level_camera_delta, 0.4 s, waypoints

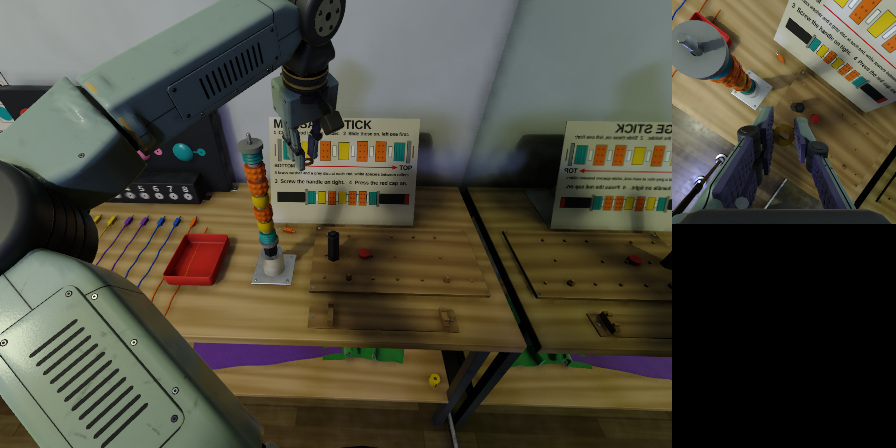R -57 286 514, -9 95 31, 82 -10 56, 21. Base. Head 11 42. Camera 624, 0 67 75, 100 0 0

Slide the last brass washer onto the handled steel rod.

R422438518500528501495 B500500500 E500500
